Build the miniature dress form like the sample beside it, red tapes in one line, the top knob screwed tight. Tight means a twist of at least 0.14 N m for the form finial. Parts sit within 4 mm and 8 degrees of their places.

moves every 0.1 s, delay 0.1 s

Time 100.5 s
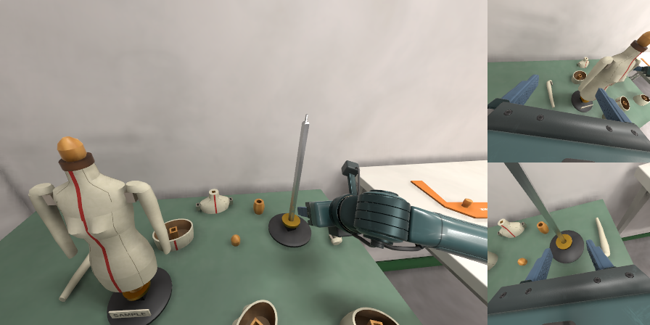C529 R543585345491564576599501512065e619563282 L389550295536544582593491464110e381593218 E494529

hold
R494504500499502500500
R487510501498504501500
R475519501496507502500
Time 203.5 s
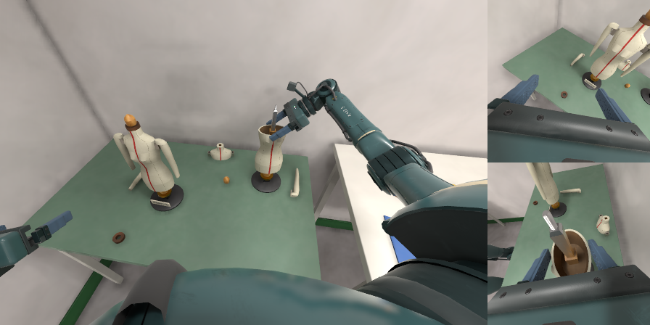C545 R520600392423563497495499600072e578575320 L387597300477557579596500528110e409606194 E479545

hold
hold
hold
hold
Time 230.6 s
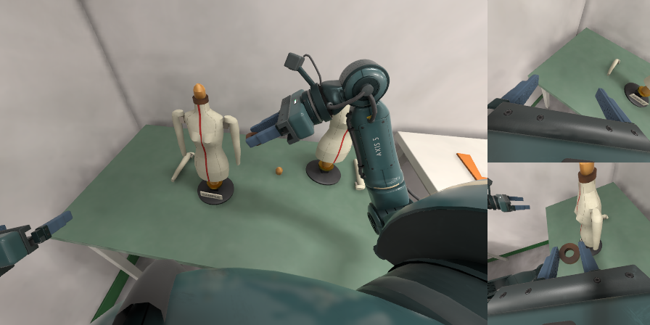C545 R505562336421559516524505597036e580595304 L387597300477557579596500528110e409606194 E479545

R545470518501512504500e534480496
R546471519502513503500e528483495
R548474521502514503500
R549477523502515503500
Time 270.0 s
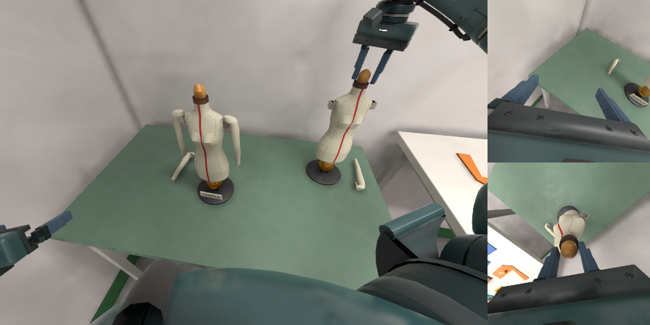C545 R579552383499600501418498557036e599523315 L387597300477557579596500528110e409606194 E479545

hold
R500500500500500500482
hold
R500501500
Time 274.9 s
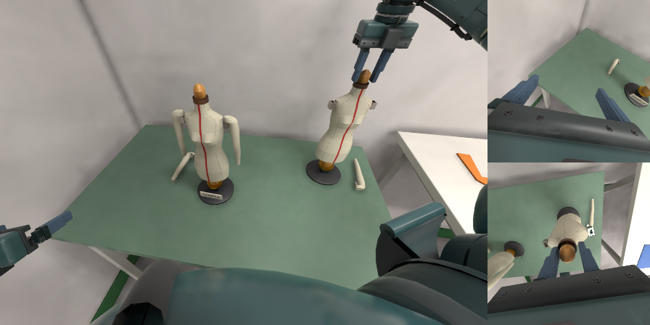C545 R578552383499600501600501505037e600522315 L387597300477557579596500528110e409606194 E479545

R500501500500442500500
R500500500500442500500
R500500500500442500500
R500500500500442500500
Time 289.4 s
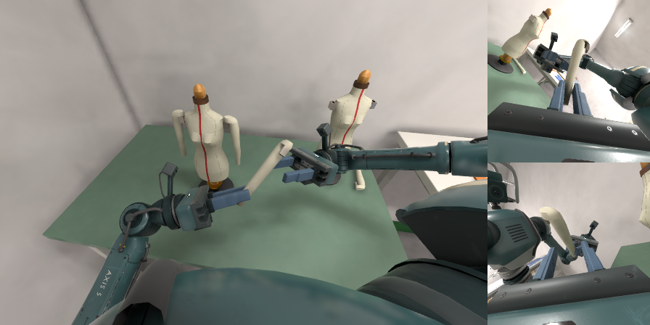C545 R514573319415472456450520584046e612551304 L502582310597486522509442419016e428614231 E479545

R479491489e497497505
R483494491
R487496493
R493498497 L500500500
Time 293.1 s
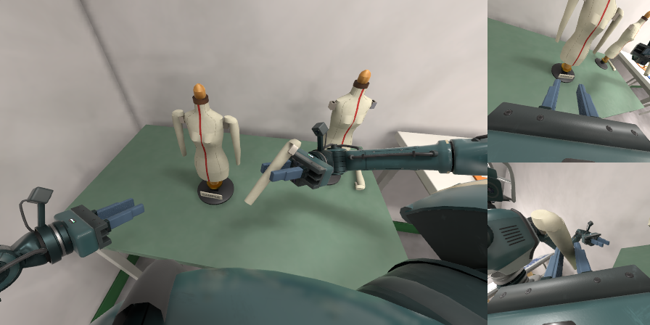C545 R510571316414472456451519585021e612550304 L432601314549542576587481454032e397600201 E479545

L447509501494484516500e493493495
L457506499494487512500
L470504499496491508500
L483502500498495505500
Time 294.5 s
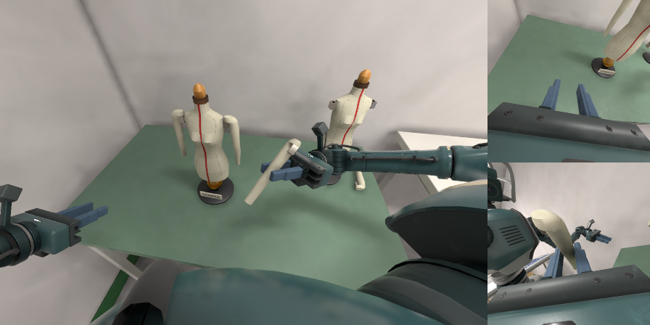C545 R510571316414472456451519585021e612553302 L410604313520557580597500476032e392595199 E479545

Re502512493
Re501513493
Re501513492
Re501513492
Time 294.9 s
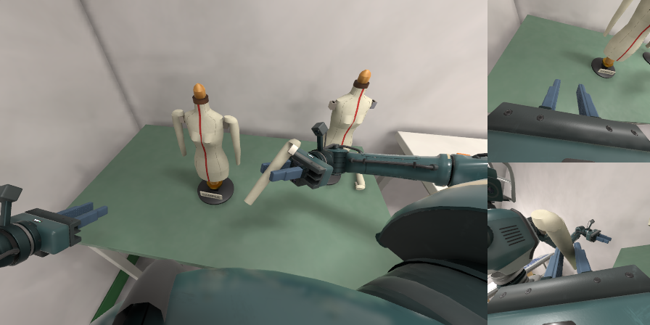C545 R510571316414472456451519585021e613558299 L410604313520557580597500476032e392595199 E479545

Re500515492
Re500516491
R499499500e499519489
Re497522488
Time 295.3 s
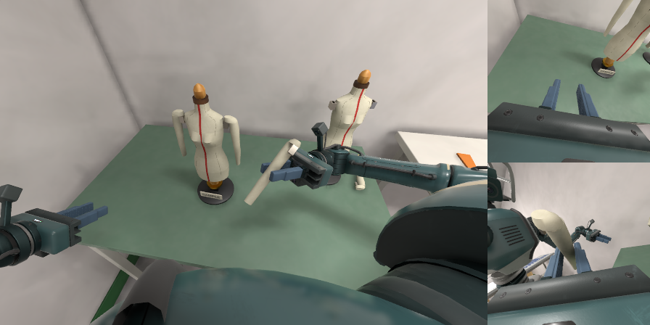C545 R510571316414473456451519585021e613564296 L410604313520557580597500476032e392595199 E479545

Re496524487
Re495525486
Re493527485
Re490529484
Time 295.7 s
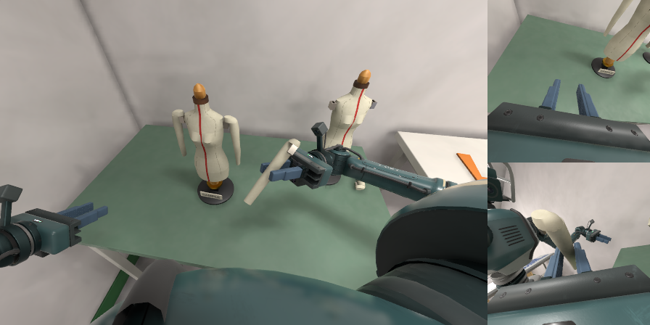C545 R510571316414473456451519585021e612574290 L410605313520557580597500476032e392595199 E479545

Re487531484
Re483532484
R499500500e480532484
Re476532484
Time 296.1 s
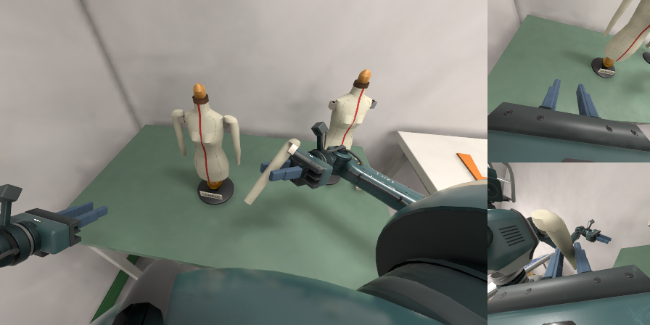C545 R510571316414473456451519585021e607587284 L410604313520557580597500476032e392595199 E479545

Re473532484
Re470531485
R499499500e466529487
Re465526489
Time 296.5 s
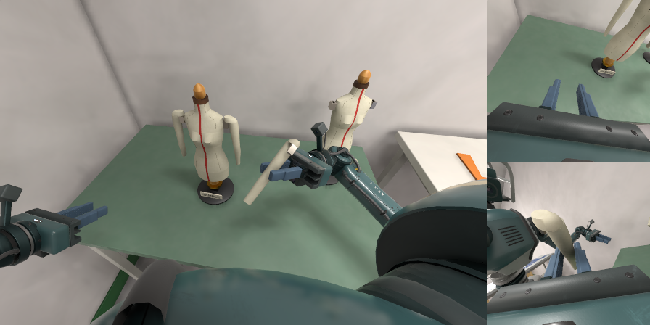C545 R510571317414473457451519585021e596600277 L410604313520557580597500476032e392595199 E479545

hold
Re491506498
hold
hold
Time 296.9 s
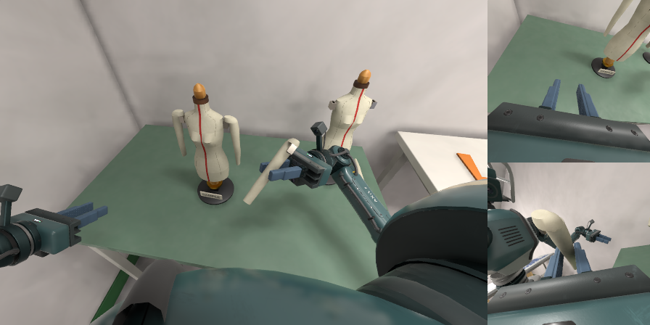C545 R510571317414473456451519585021e587606274 L410604313520557580597500476032e392595199 E479545

R507500503501502499500
R515500507501504497500
R528500512503507495500
R539499517504510493500
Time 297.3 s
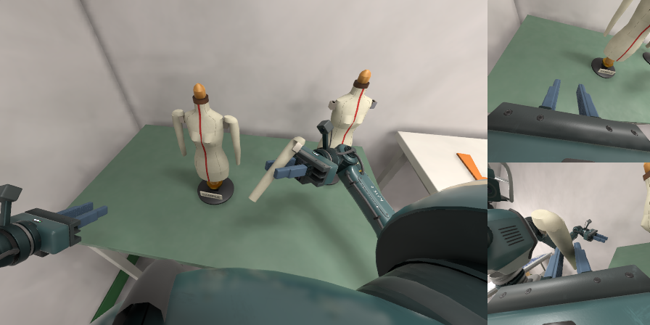C545 R514571318412476460455519587021e588606273 L410604313520557580597500476032e392595199 E479545

R547498521503512491500
R550497523501513490500
R552497523500513490500
R552497523500513490500
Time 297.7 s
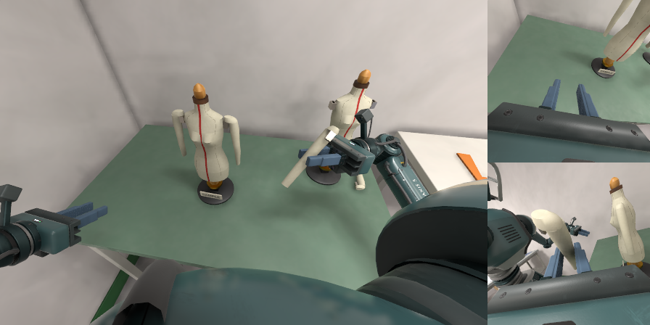C545 R533570327404489475474520594021e599599270 L410604313520557580597500476032e392595199 E479545

R552497523499514490500
R553496524498515489500
R553497525497515489500
R553497526496516488500
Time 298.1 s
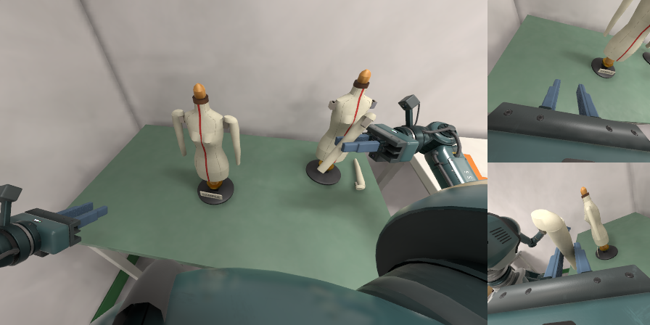C545 R555568337400504496497524597021e608591268 L410604313520557580597500476032e392595199 E479545

R552498527496517488500
R553498528497518488500
R553499529497518488500
R553500531496520487500
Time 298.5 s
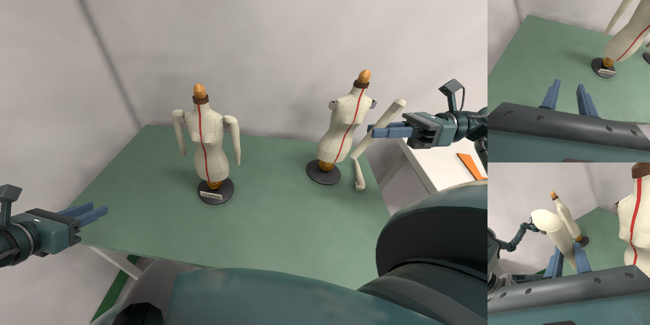C545 R577567349404520519524527593021e615582268 L410604313520557580597500476032e392595199 E479545

R551502534496521485500
R550503538497523484500
R546507543499525483500
R540511547501527482500
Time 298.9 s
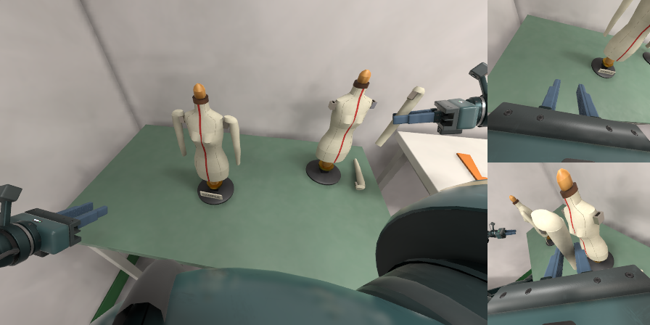C545 R598567363420540545556522580021e619573271 L410604313520557580597500476032e392595199 E479545

R526516548503526482500
R511518545504523484500
R496517533504515489500
R487514521503508494500
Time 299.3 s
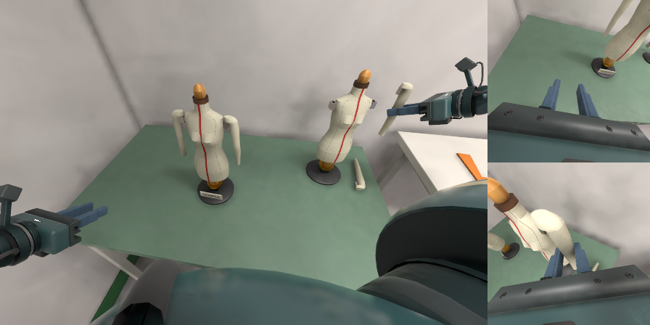C545 R606573382450553569582504556021e621568273 L410604313520557580597500476032e392595199 E479545

R484512511
R485509506
R491505503
R496502501500500500500
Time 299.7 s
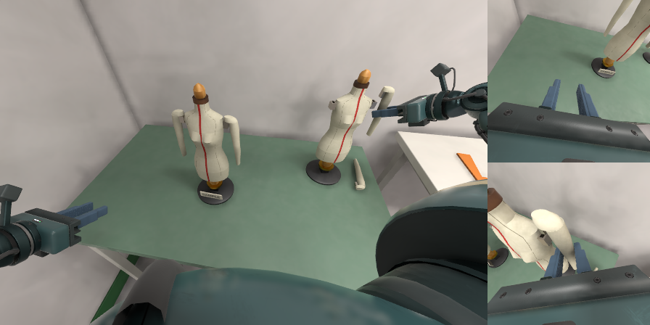C545 R600578386455553572585500553021e621568274 L410604313520557580597500476032e392595199 E479545

hold
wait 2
R499500500
R498501500501499499500
R497502501501498498500
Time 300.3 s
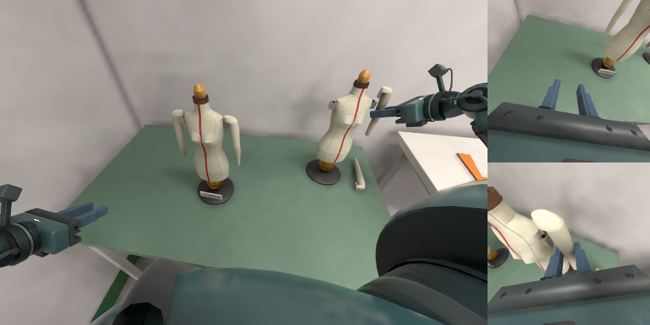C545 R600578387455553572585500553021e621568274 L410604313520557580597500476032e392595199 E479545

R496503501501498499500
R496503501501498499500
R497504501501498499500
R498505501
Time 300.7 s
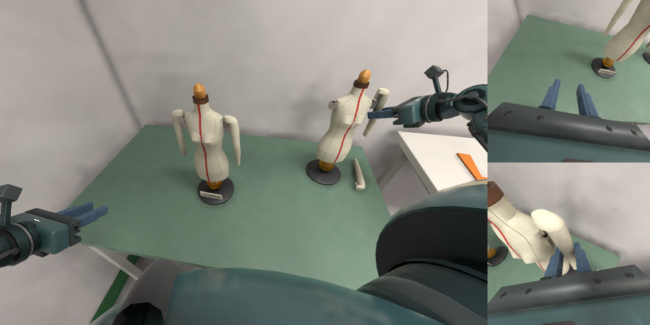C545 R598579387454553572583498555021e621568274 L410604313520557580597500476032e392595199 E479545

R499506500
R500506499
R500506499e501499498
R500506500
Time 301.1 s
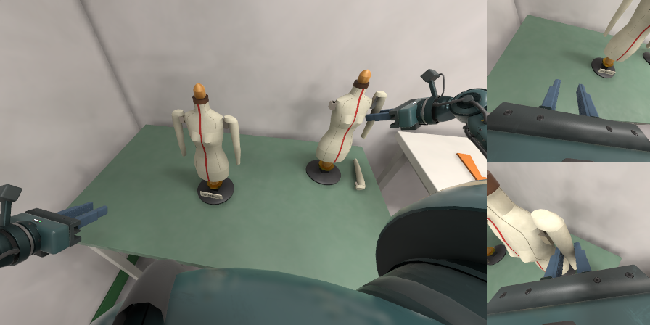C545 R598581387454553571583497556021e621569274 L410604313520557580597500476032e392595199 E479545

R500505500
R500505500
R500505500
R500504500
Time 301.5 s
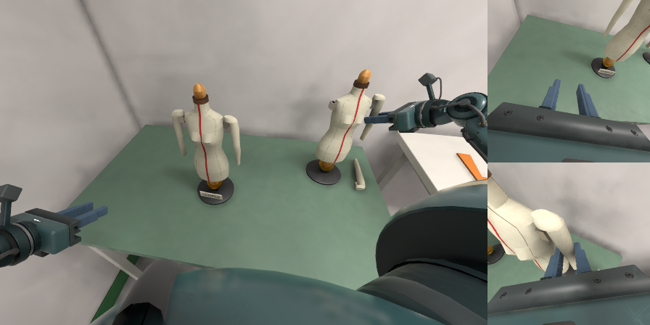C545 R598583387454553571583497556021e621569274 L410604313520557580597500476032e392595199 E479545

R500502500
R500501500
hold
hold
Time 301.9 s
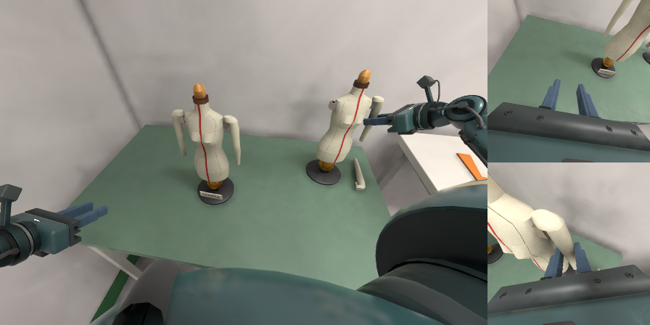C545 R598585387454553571583497556021e621569274 L410604313520557580597500476032e392595199 E479545

R500501499
R500501499500501499500
hold
R500500500501500500510
hold
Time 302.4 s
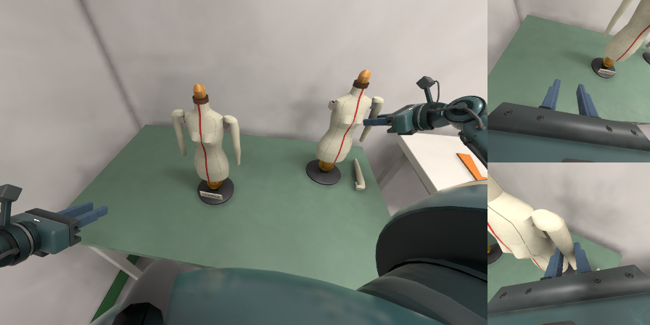C545 R598585387455553572583497555022e621569273 L410604314520557580597500476032e392595199 E479545

R500500500500500500500
hold
R500499499
R503497495
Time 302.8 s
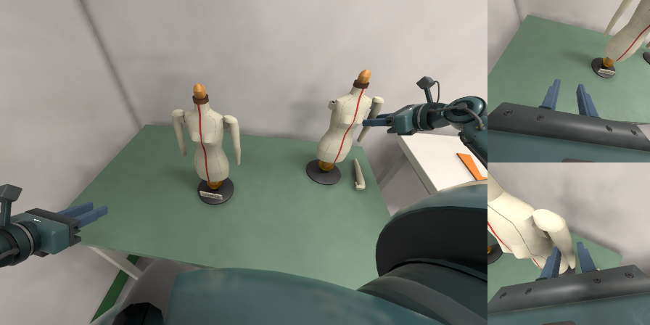C545 R598585387455553572583497555031e621570273 L410604313520557580597500476032e392595199 E479545

R506493489
R510489480500501500500
R512488471500502500500
R510495460499505500500
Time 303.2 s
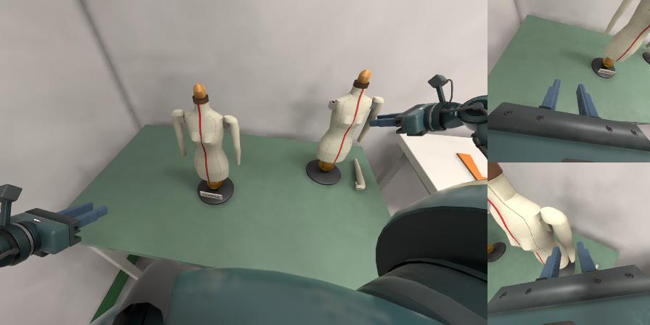C545 R600582382455552572584496555031e621571269 L410604313520557580597500476032e392595199 E479545

R504503452498507500500
R496512450498509501500
R489517451498510501500
R482523455498509500500
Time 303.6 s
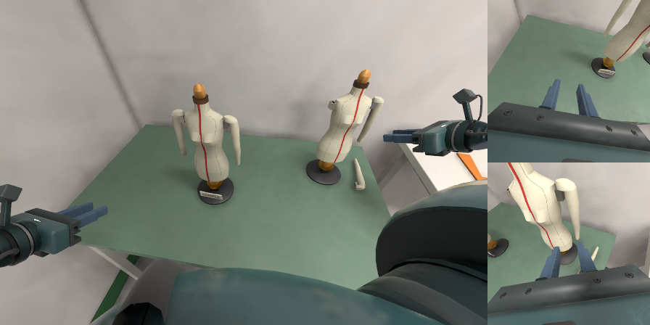C545 R602584361463554576589498545031e618579252 L410604314520557580597500476032e392595199 E479545

R477527460498509500500
R474530466498508501500
R476529471498507501500
R481522479498505500500
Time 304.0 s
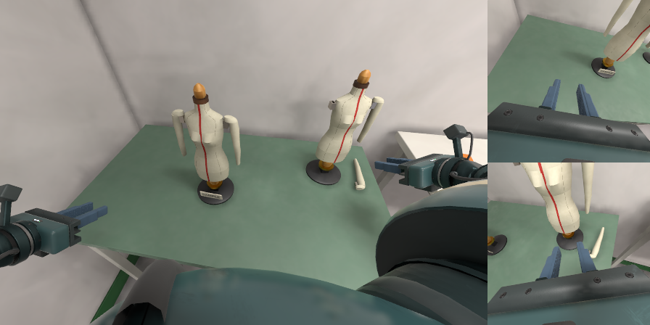C545 R593595345473556578594499533031e608586232 L410604314520557580597500476032e392595199 E479545

R488514487499503500500
R494507495
hold
hold
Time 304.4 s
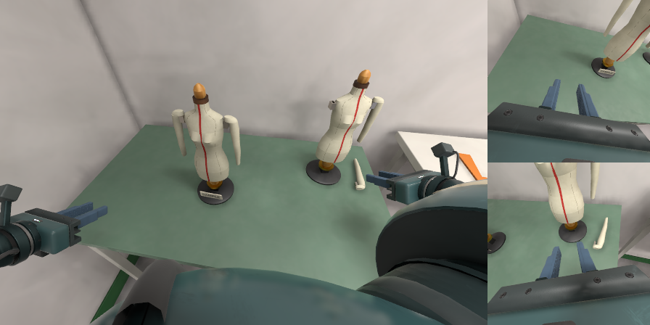C545 R589600340477557579596499529031e601589224 L410604314520557580597500476032e392595199 E479545

R500500500
hold
B498497494
B495492484
B490486472
B486481462
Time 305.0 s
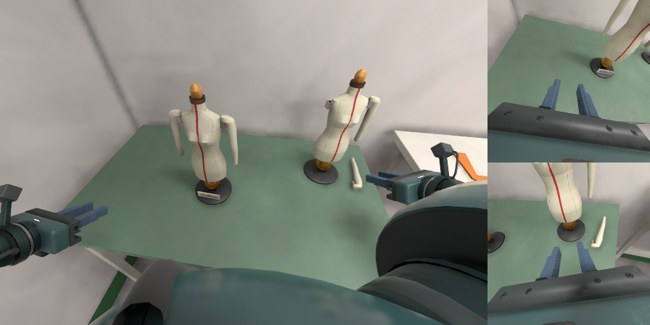C545 R589600340476557579596499529031e602589224 L410605314520557580597500476032e393595199 E479545

B482476452
B479472443
B476469436
B474466431
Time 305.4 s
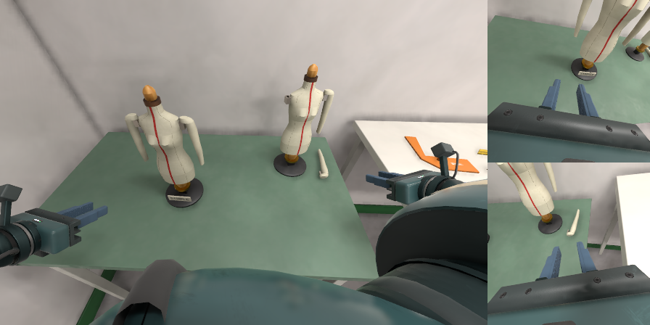C545 R589600340476557579596499529031e602589224 L410604313520557580597500476032e392595198 E479545

B473465427
B472464426
B473465427
B474466430
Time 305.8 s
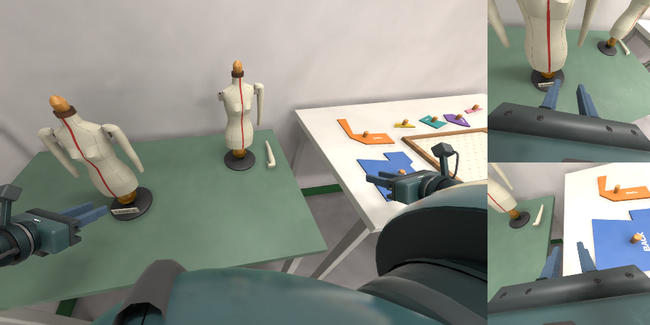C545 R589601340476557579596500529031e602589224 L410604313520557580597500476032e392595198 E479545

B476468434
B478471440
B481475448
B484479457
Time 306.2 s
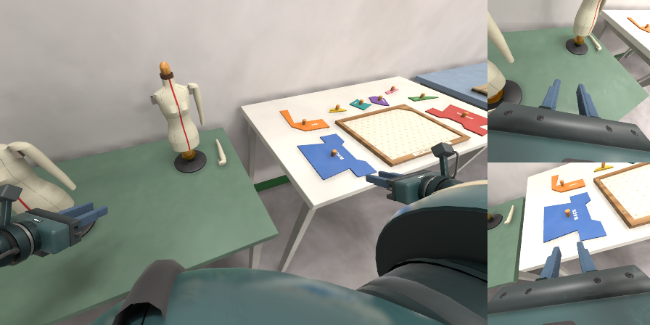C545 R589601340476557579596500529031e601589224 L410604314520557580597500476032e392595199 E479545

B488484468
B493490479
B497495491
B501497494
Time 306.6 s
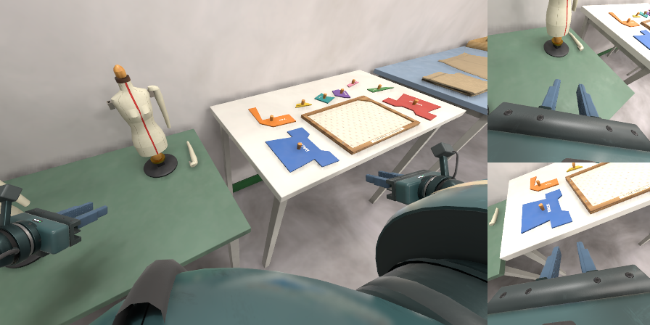C545 R588601341476557579596500529031e601589224 L409604314520557580597500476032e392595199 E479545

B503493487
B505487475
B506481464
B508475454
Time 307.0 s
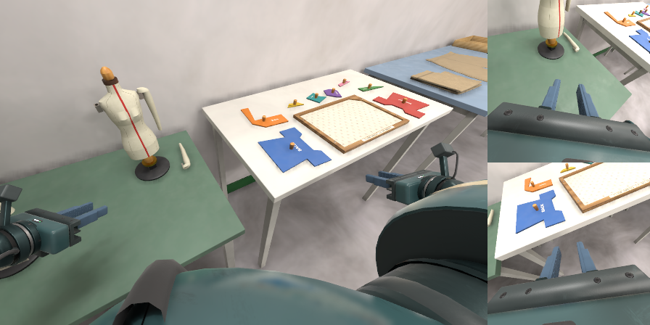C545 R589600341476557579596499529031e602589224 L410604314520557580597500476032e393595199 E479545

B509471446
B510467440
B511464434
B511462430
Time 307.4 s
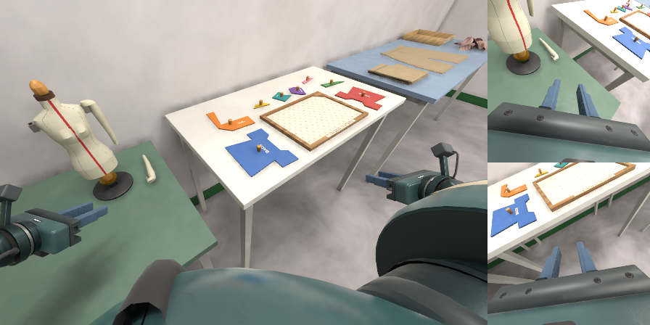C545 R589600340476557579596499529031e602589224 L410604314520557580597500476032e392595199 E479545

B511462428
B511462428
B512463431
B511464434
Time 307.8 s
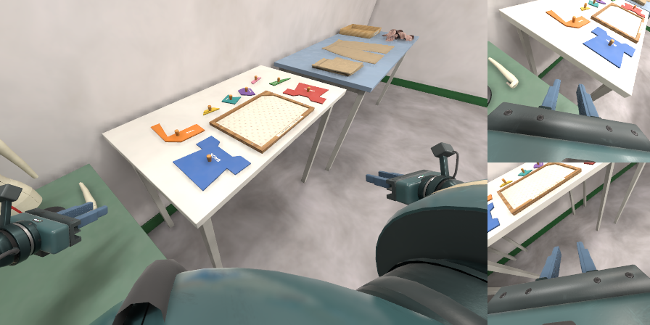C545 R589600340476557579596500529031e602589224 L410604314520557580597500476032e392595199 E479545

B510467439
B509471445
B508476454
B507481463
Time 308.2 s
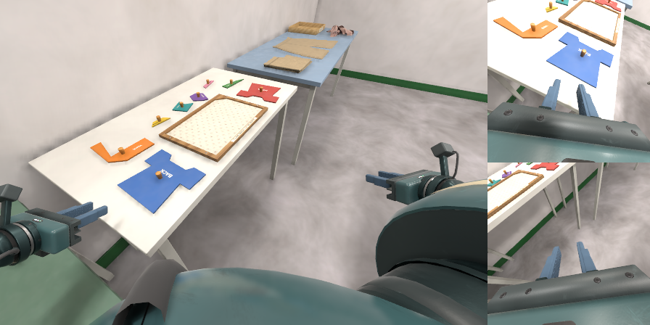C545 R589601340476557579596500529031e601589224 L410604314520557580597500476032e392595199 E479545

B505486474
B503492485
hold
hold
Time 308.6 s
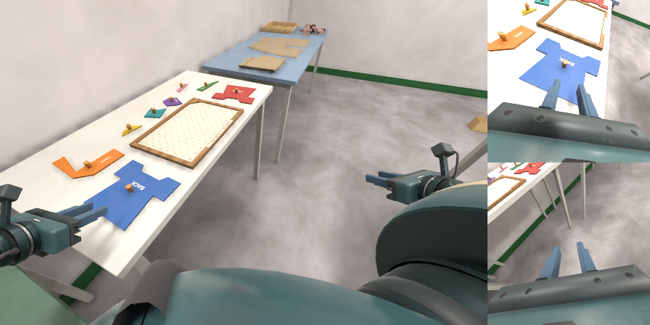C545 R588601340476557579596500529031e601589224 L409604313520557580597500476032e392595198 E479545

hold
hold
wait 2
E504499
E523495
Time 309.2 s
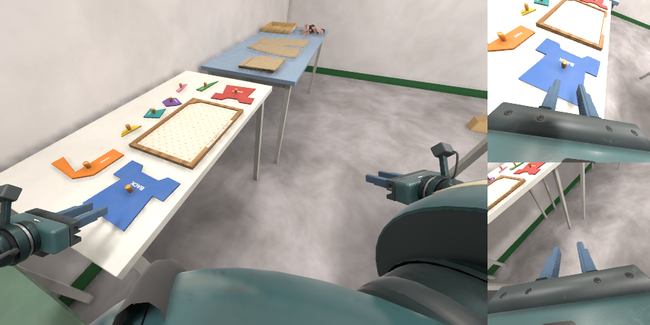C545 R589600341476557579596499529031e602589224 L410604313520557580597500476032e392595199 E479545

E553487
E588478
E619470
E640465
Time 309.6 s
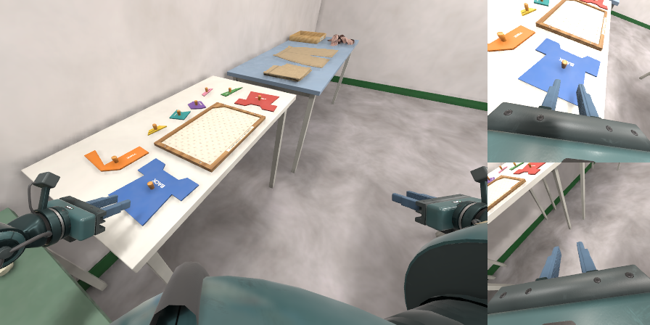C543 R606601323490557582599500513031e599590207 L425605327533557575592500460032e388596217 E489543

E649463
E645464
E627468
E598475
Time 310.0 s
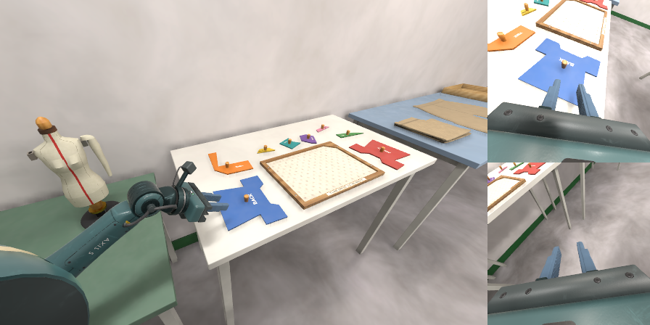C534 R640604247537557573589500455031e569592154 L492608351569557544554500416032e400599280 E523534

E561485
hold
hold
hold
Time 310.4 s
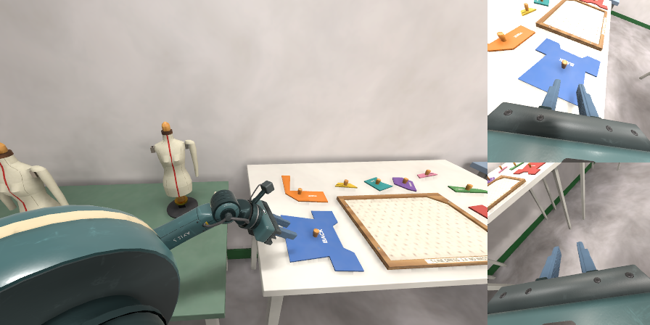C529 R638606199559557557569500428031e540594135 L533610346580557518522500403032e422601310 E542529

hold
hold
hold
L496500505502503503512
L491500512505507507500
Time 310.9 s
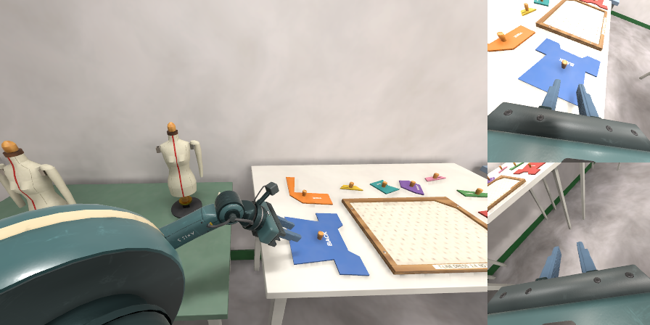C529 R637606197560557556568500427031e539594134 L534610346580557517521500402034e423601311 E543529

L482500523509514513500
L475500531512520518500
L468498538514523521500
L465498540515524522500
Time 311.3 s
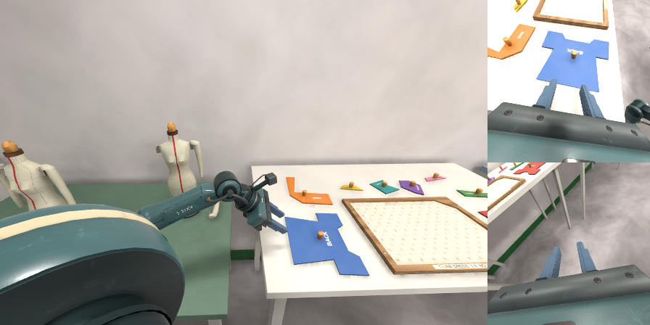C529 R637606197560557556568500427031e539594134 L527610354572569510502513401044e421590321 E543529

L462497541516525522500
L461498541517525522500
L460499540517525522500
L460500540516526523500
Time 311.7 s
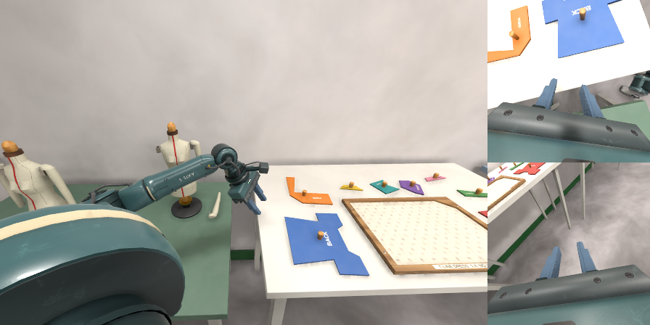C529 R637606197560557556568499427031e538594134 L509609373546588506457529415044e421576330 E543529

L460502541515526523500
L460505541515526523500
L460509540514526523500
L461513540512527524500
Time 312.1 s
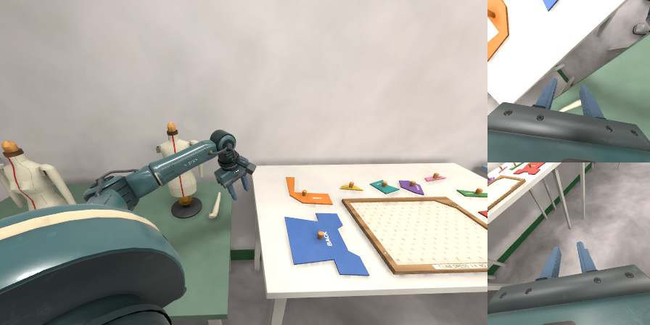C529 R637606197560557556568500427031e538594134 L492610390519597513421523444044e425570335 E543529

L464519540510527524500
L467524539508526524500
L471530536506524523500
L475535533505521520500
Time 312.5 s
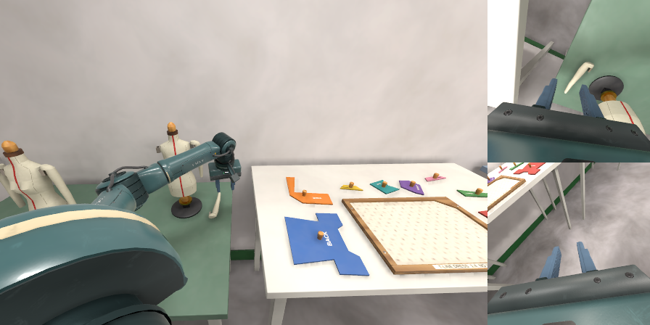C529 R637606197560557556568500427031e539594134 L477618406491597523402496479044e430569338 E543529

L483539524503514514500
L490538515502507507500
L496530508
L498521505501501500500
